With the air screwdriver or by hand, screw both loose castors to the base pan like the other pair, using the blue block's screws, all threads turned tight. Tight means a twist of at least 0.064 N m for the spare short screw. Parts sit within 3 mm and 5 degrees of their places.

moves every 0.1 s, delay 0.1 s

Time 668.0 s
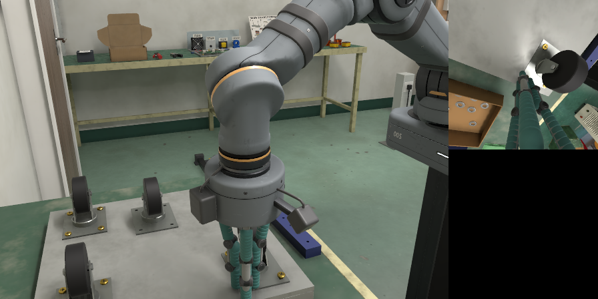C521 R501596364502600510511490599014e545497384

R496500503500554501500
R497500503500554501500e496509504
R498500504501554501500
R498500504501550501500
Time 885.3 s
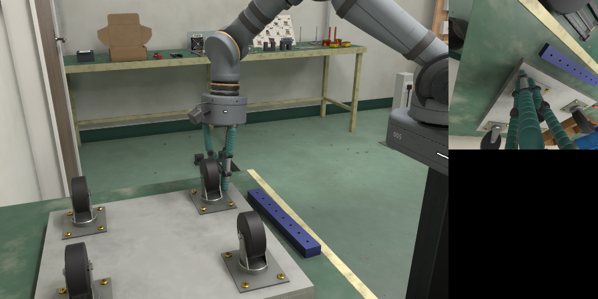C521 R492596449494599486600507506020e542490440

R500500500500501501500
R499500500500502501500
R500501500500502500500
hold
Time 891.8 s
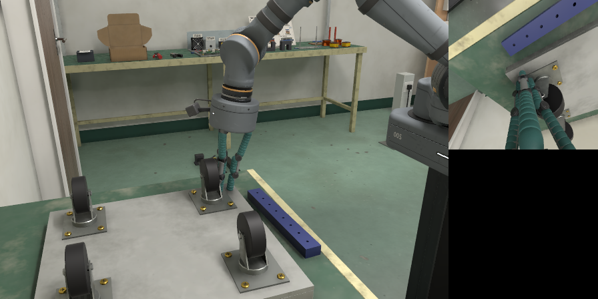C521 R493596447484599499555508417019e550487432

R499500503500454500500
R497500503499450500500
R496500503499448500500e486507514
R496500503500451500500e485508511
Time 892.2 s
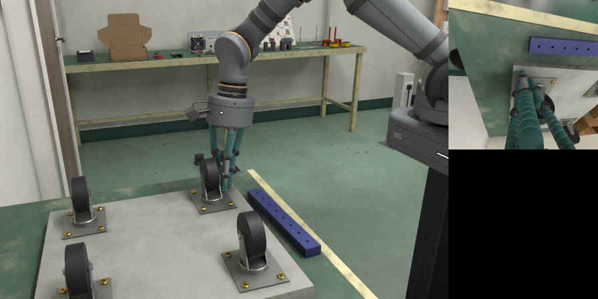C521 R493596449489599489595508470020e546488437

R498500501500470500500e490505506
R500501500499490500480
hold
R500500500500502500500
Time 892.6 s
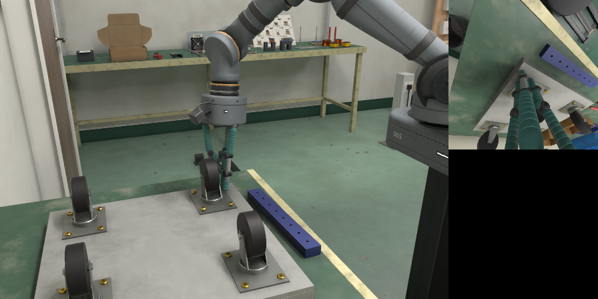C521 R492596449493599486599508507018e542490440

R500500500
hold
R500500500500502501500
R500500500500505500500
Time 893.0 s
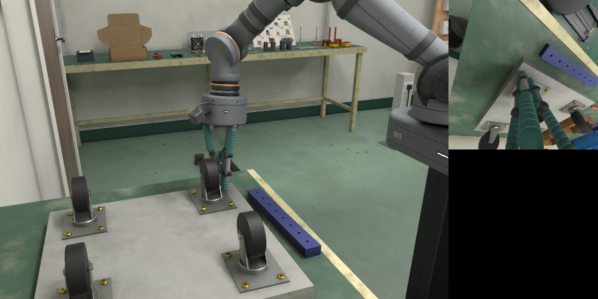C521 R492596449493599486600508505015e542490440

R501500499500521500500
R502500498500538500500
R503500497501546500500
R502500497500548499500
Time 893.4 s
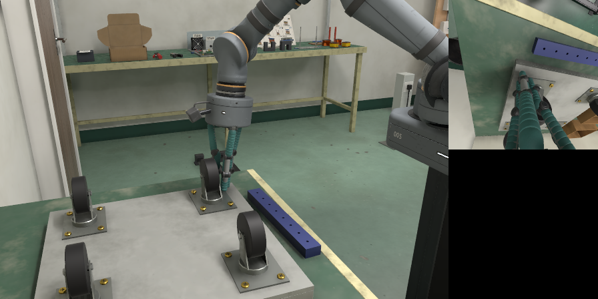C521 R493596449487599490594509466014e545489438

R501500497499548499500
R501500497499544499500
R500500498500528500500
R500500499500510500510
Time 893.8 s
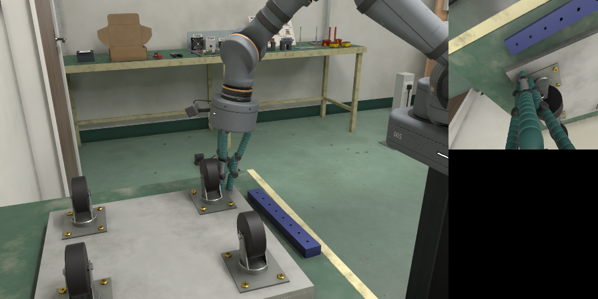C521 R493596447484599500554508416014e549487433

R500500500499502500505
hold
hold
hold
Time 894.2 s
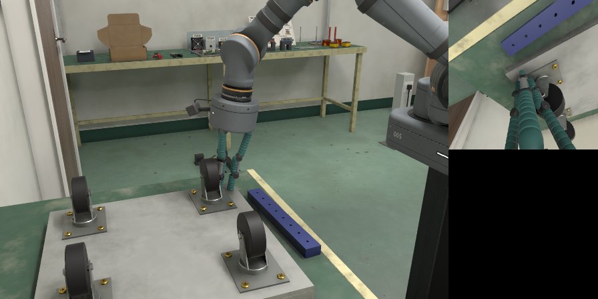C521 R493596447484599500550508414019e549487432

hold
R501500502500479500500e500504505
R501500504500458500500
R499500505500451500500
R496500504500451500500
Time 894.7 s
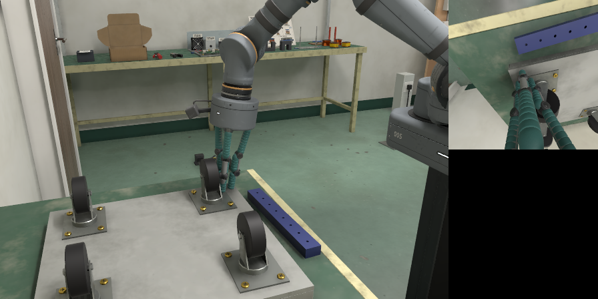C521 R494596448485599495574508433020e549488435

R496500502500451500500
R496500502499455500500
R498501502499472500500
R499501501500491500480
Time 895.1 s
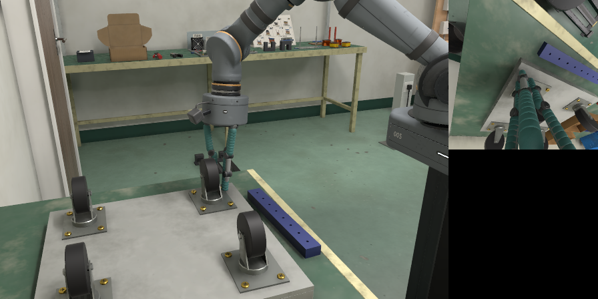C521 R492596449493599486600507503020e543490440

hold
R500500499500501501500
R500500500500502501500
R500500500500502500500
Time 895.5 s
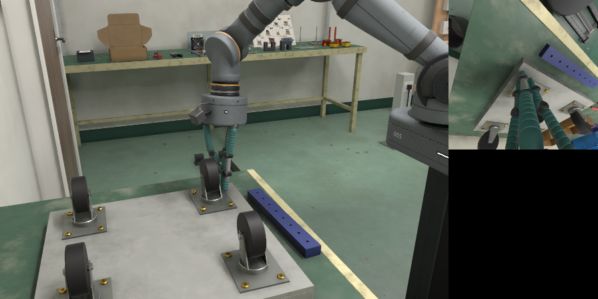C521 R492596449493599486600508506015e542490440

hold
R500500500500505500500
R501500499500521500500
R502500498500538500500
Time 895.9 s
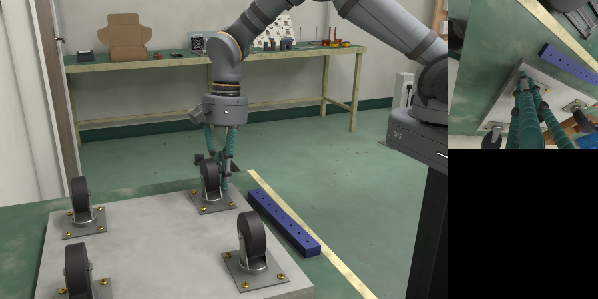C521 R492596449492599487600508498014e543490440

R503500498500546500500
R502500497500548500500
R501500497500548499500
R501500497500544499500
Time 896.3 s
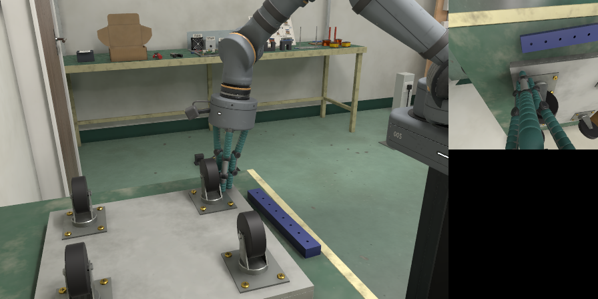C521 R493596448485599495576509435014e548487435

R500500498499528500500e505503492
R500500500499507500510
R500500502499484500505
R500499504500466500500
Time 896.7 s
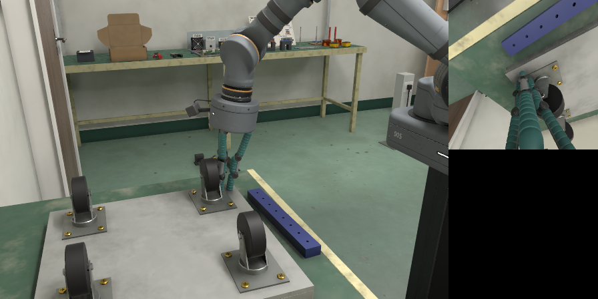C521 R493596447485599499555508417016e550488432

R499500504500455500500
R498500503500449500500
R496500503499448500500
R496500502499451500500
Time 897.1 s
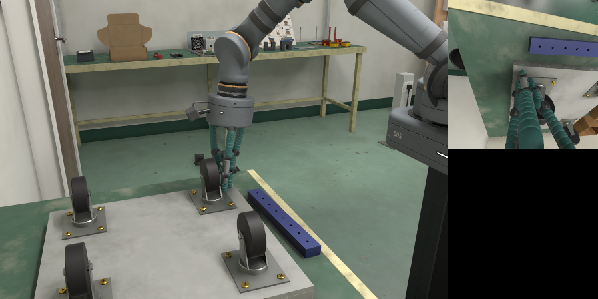C521 R493596449489599490595508471020e546488437

R498501501499470500500
R500501500500490501480
R500500500500499501500
R500500500500502500500
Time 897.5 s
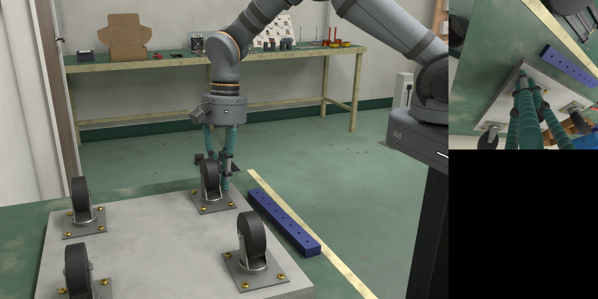C521 R492596449493599486599508507018e542490440

hold
R500501500500502500500
hold
R500500500500505500500
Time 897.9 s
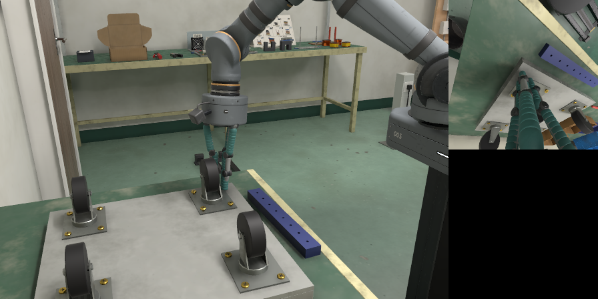C521 R492596449493599486600508504015e542490440

R501500499500521500500
R502500498500538500500e514500490
R503500498500546500500
R502500497500547500500
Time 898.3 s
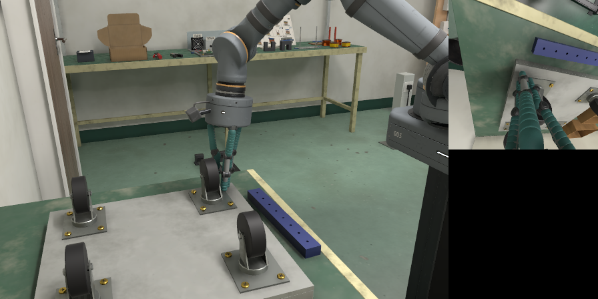C521 R493596449488599490594508466014e546489438

R501500497500547499500
R501500497500544499500
R500500498500528500500
R500500500499511500510
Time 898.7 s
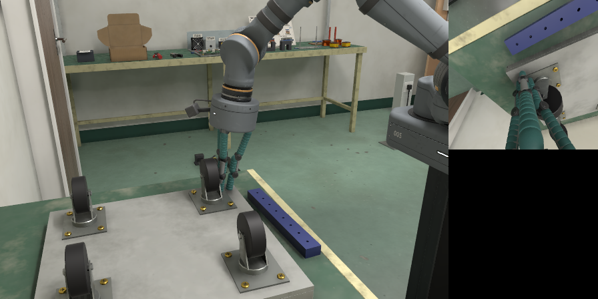C521 R493596447484599500554509416014e550488432

R500500500499502500505
hold
hold
hold
hold
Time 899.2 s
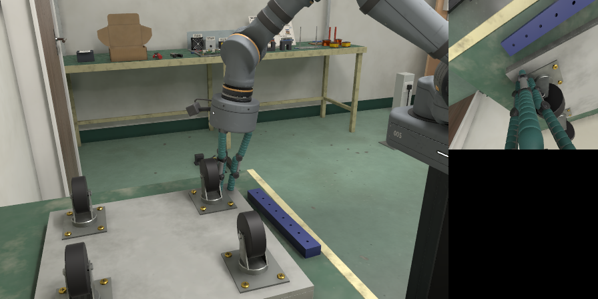C521 R493596447484599500550508414020e550488432

R500500502500480499500
R500500503500459499500
R498500505500451500500
R498500504499451501500
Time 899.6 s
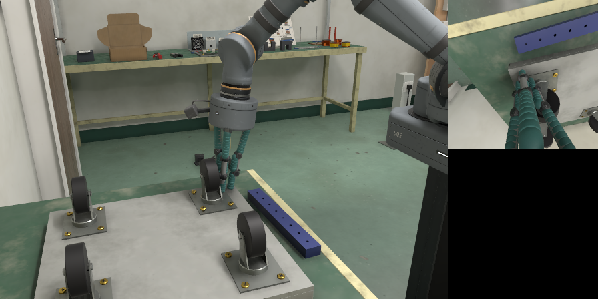C521 R493596448486599494580508440020e548488434

R497500503499451500500
R496500503500454500500e486509510
R497501501500472500500
R500501500499491500480
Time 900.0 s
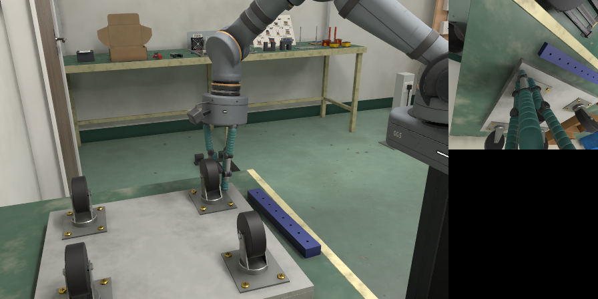C521 R492596449493599487600507504020e543490440

hold
R500500500500502501500
R500500500
R500500500500502500500
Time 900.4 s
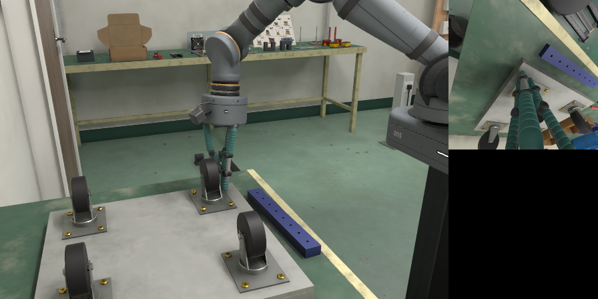C521 R492596449493599486600508506015e542490440

hold
R500500500500505500500
R501500499501521500500
R502500498501538500500
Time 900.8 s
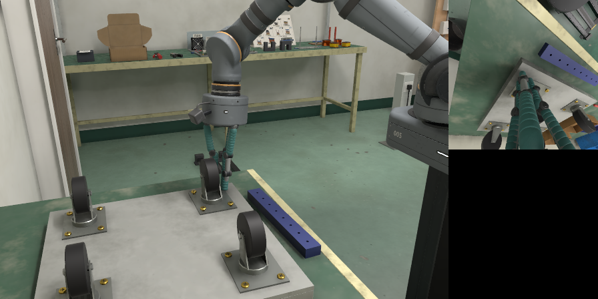C521 R492596449492599486600508498014e543490440

R503500498500546500500
R502500497500548499500
R502500497500548499500
R501500497499544500500
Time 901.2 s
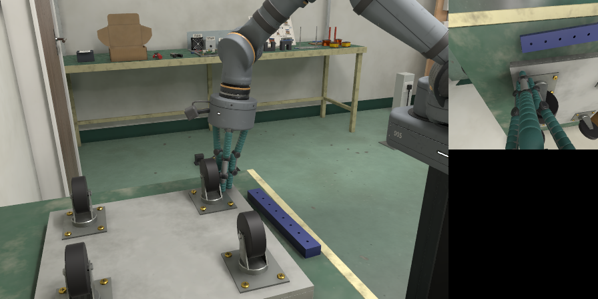C521 R493596448485599496576508435014e548488435

R501500498499528500500
R500500500499507500510
R501500502499484499505
R501500504500466499500
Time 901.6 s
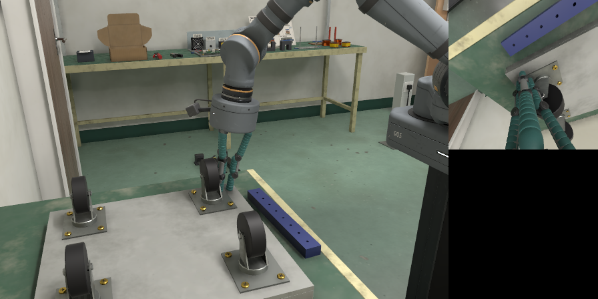C521 R493596447484599499555508417016e550487432

R498500504500455500500e494503512
R497500503499450500500e491508513
R496500503499448500500
R496500502499451501500
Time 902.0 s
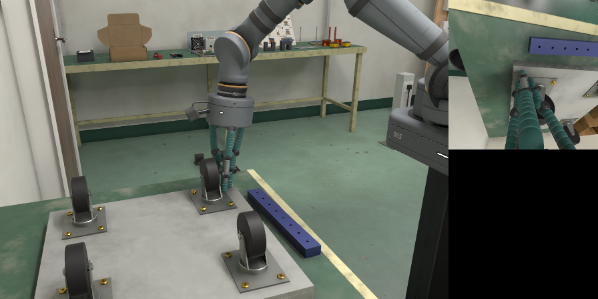C521 R493596449489599490595507470020e547489437

R497501501500469501500
R499500500500490500480
hold
hold
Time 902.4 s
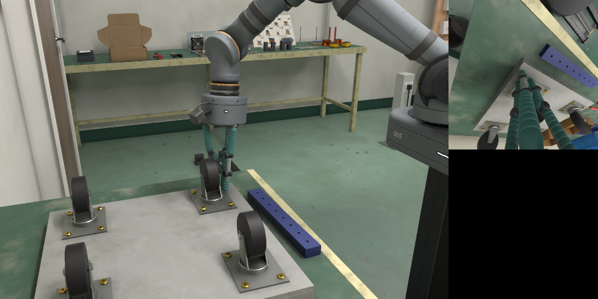C521 R492596449493599486599508507019e542490440

R500501500500502500500
hold
R500501501500502500500
R500501500500505500500
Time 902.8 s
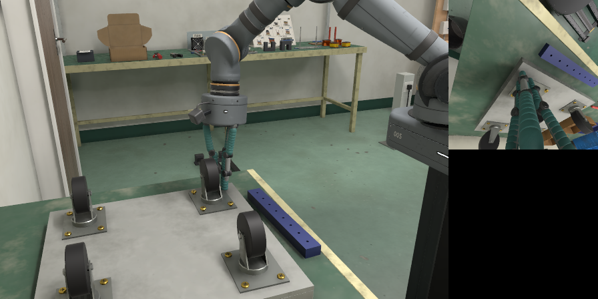C521 R492596449493599486600508505015e542490440

R502501500501521500500
R503501499501539500500
R503501498500546500500
R502501497500547499500
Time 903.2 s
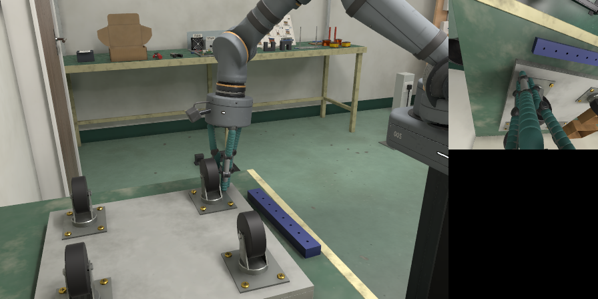C521 R493596448487599490594509466014e546489438

R502501497500548499500
R501501497500545499500
R501501498499528500500
R500501500499510500510
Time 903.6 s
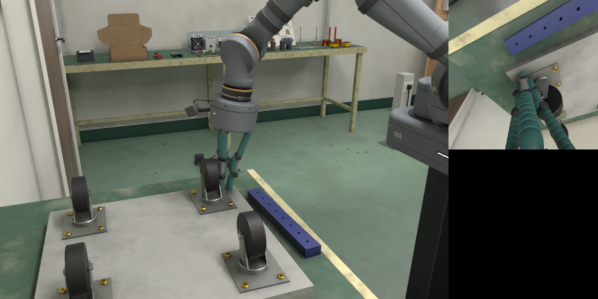C521 R493596447484599500553509416014e549487433

R500501500500502499505
R500500500500500499500
hold
hold
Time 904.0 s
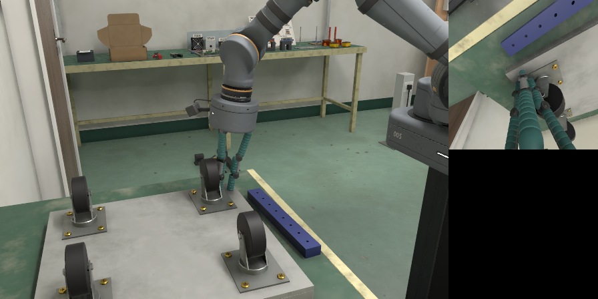C521 R493596447485599500550508414019e549487432

hold
R500500502500479500500
R500500504500459499500
R498500505500451500500e492506513
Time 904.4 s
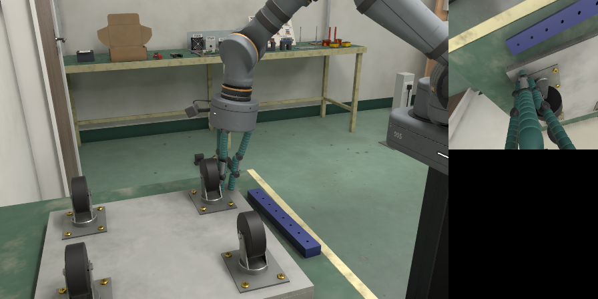C521 R494596448485599497567508426020e549487433

R497500503499451500500
R497500502500451500500
R496501502500454500500
R497500502499472501500
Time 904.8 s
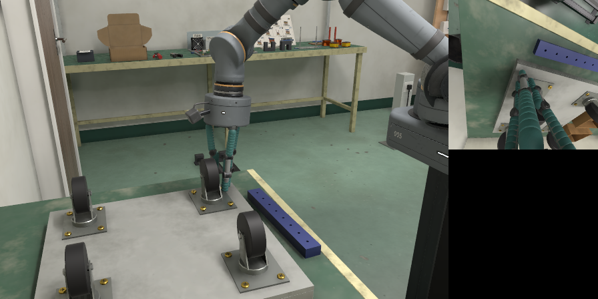C521 R493596449491599489598507482020e544489438

R499500501499491501480
hold
R500501500500502500500
hold
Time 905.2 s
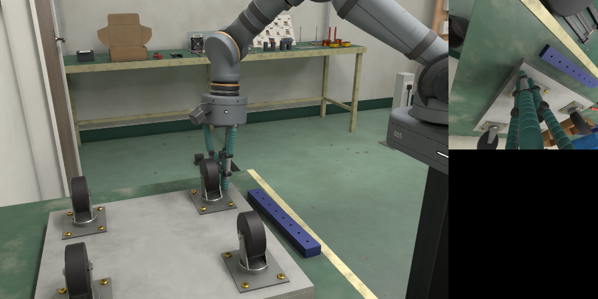C521 R492596449493599487600508506016e542490440

hold
R500501500500502500500
R500501500500505500500
R501501499501521500500
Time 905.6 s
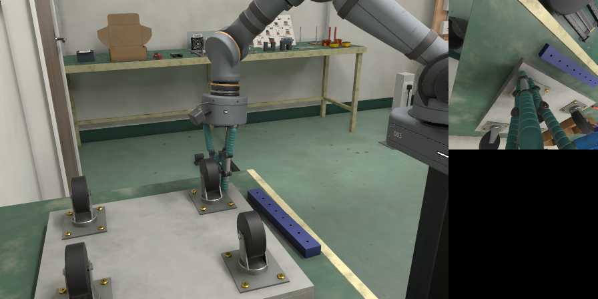C521 R492596449493599486600508503014e542490440

R502501498501539500500
R503501497500546500500
R502501497500547499500
R501500497500548499500
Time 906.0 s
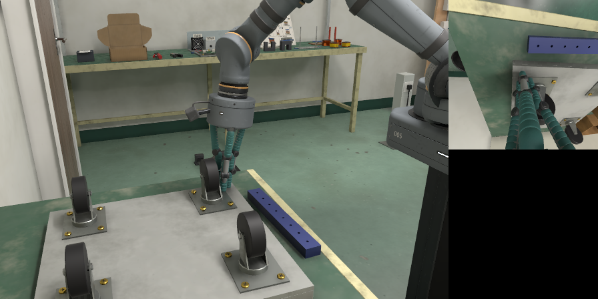C521 R493596448486599493586508450014e547488437

R501500497499545499500
R500500498499528500500
R500500500500507500510
R500500502499484500505e500503505
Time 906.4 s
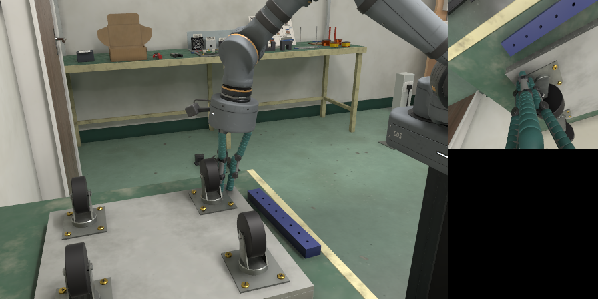C521 R493596447485599500551508414014e549487432

R500500504499466500500
R499500503500455500500
R497500503500449500500
R496500502499447500500
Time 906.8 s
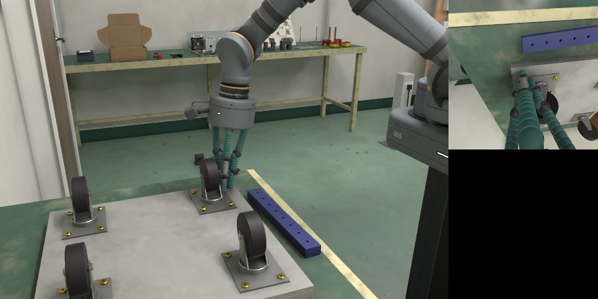C521 R493596448487599493588508452020e548488435

R496500503499451500500
R498501502500470500500
R500501500500490500480
R500500499500500501500
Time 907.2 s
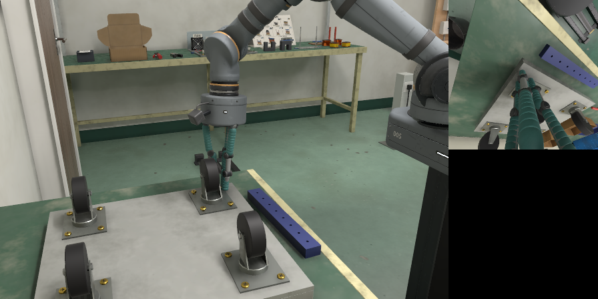C521 R492596449494599487600507507019e542490440

R500500500
R500500500500502500500
hold
R500500500500501500500
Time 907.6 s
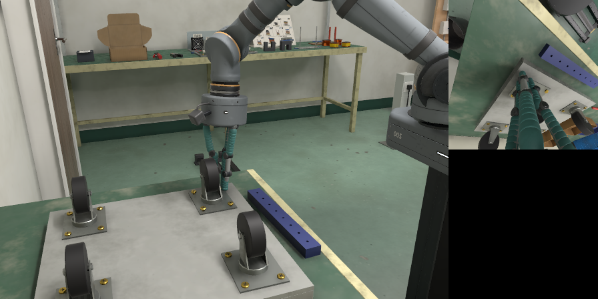C521 R492596449493599487600507505015e542490440

R500500500500505500500
R501500499500521500500
R503500498500538500500
R503500498500546500500
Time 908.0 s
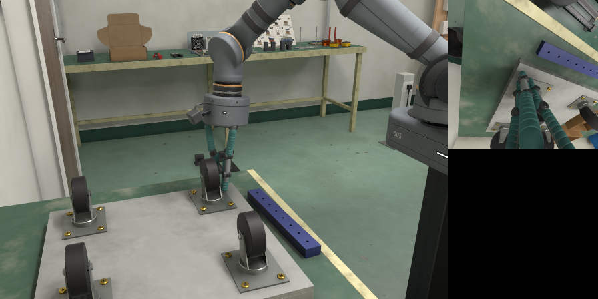C521 R493596449490599489598508483014e543489439

R502500497500548499500e512499487
R502500497500548499500
R501500497500544500500
R500500498499528500500
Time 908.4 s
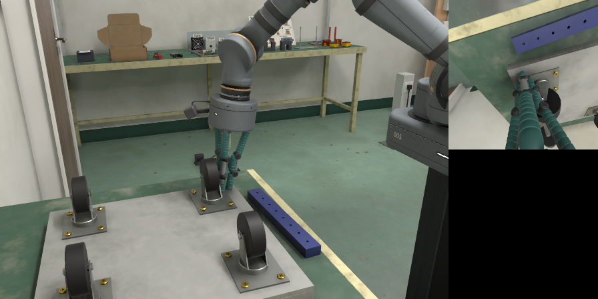C521 R493596447485599498564508423014e549488434

R500500500499510500510
R500500500499502500505
hold
hold
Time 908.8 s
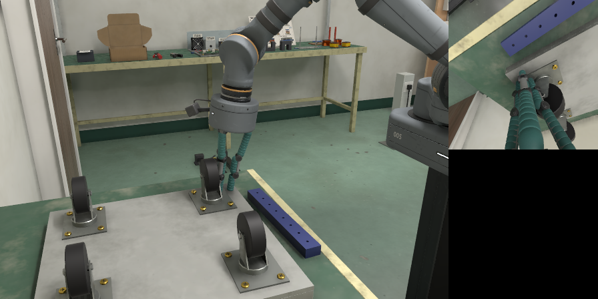C521 R493596447485599500550508414020e549488432

hold
hold
R500500502500479499500
R500500504500459499500
R498500504500451500500
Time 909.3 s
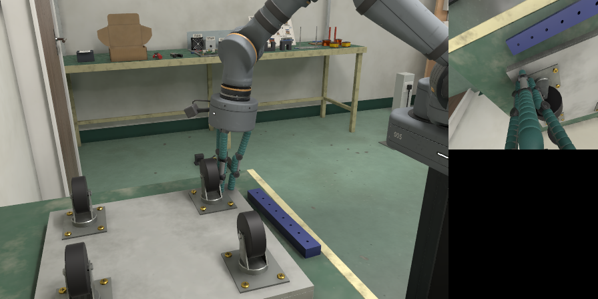C521 R494596448486599497567507426020e549488433

R498500503500451500500
R497500502500451500500
R496500503499454500500
R498500502499472500500
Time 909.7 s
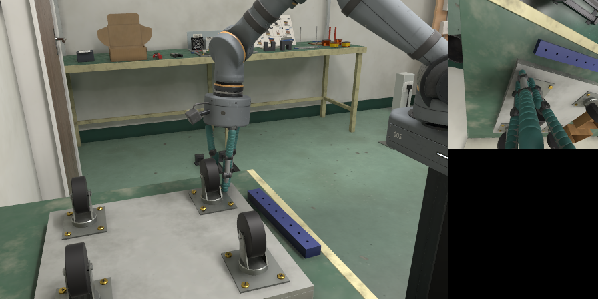C521 R492596449492599489599507491020e544489438

R500501500500491500480
hold
R500500499500501500500
R500500500499502500500
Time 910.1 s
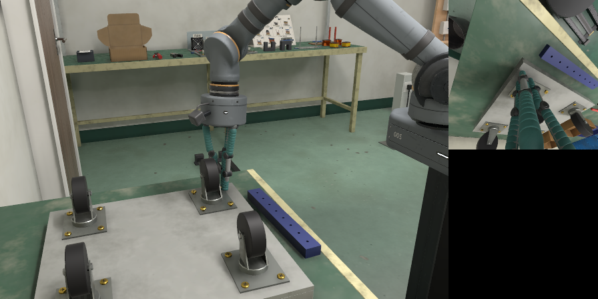C521 R492596449494599488600507507016e541489440

R500500500500502500500e503503498
R500500500500502500500
R500500500500505500500
R501500499500521500500
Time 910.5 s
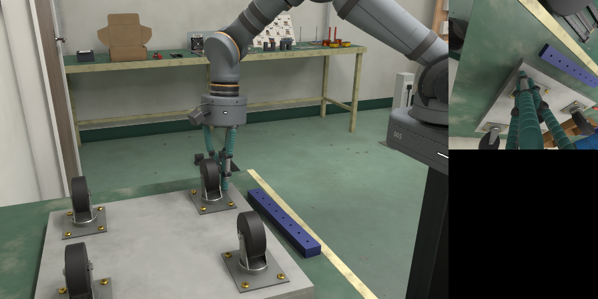C521 R492596449494599487600507504014e542490440

R502500498500539500500
R503500498501546500500
R502500497500547500500
R501500497500547499500
